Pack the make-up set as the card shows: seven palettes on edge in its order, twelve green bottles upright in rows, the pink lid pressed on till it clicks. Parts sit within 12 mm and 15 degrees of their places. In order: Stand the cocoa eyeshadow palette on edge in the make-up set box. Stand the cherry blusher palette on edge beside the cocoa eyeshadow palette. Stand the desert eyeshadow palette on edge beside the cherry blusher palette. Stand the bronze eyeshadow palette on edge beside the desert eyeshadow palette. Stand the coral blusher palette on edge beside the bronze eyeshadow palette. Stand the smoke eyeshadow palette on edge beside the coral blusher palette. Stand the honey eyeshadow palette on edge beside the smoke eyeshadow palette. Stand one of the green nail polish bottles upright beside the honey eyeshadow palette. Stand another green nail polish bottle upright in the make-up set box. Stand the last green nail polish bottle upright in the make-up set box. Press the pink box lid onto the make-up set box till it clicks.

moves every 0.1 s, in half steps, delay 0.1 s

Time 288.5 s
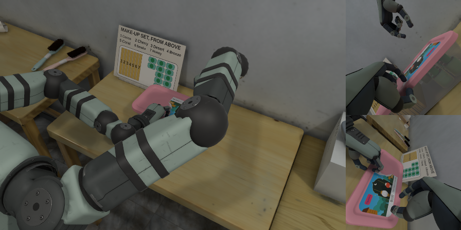C545 R522659422500600500444500583012t513522604i513557605m506537562r492534555e511596339 L491680420528583548457556429010t517477592i518448592m505462553r492464547e407648429

R532484476 L474458490498500501500t498507499i498491499m500501505r500501504
R532486478 L460452507492500506500t497506499i497491499m500502506r500501505e473506519
R534486479 L448448528487500509500t498503499m500501506r500500506e455522524
R534484479 L439446542483498509500i498498500m500500505r500501505e446538521
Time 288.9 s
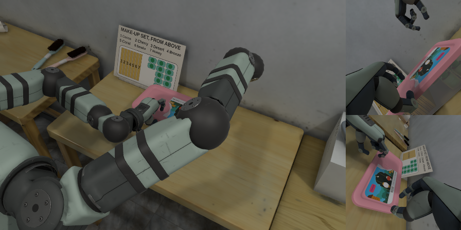C545 R530656417500600500444500583012t513522604i513557605m506537562r492534555e511595337 L486672419527585545456553428020t515484591i516440592m505463557r492465550e404648431

R532484476500500500500 L436446547482498511500e448544512
R532484476 L438446546482500511500i499500500r500501502
R532486476 L438446546482500511500m500500501
R524490482 L450458535487500509500
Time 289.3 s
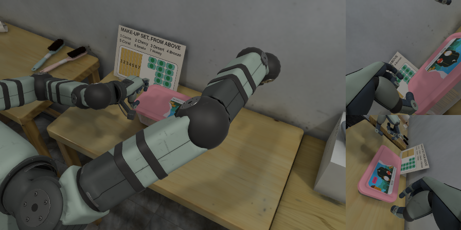C545 R538653412500600500444500583012t513522604i513557605m506537562r492534555e511595337 L473660428520592533452539421021t514485591i514438592m505463562r492466555e393657434

R509494492 L474480517
R499498498
hold
hold
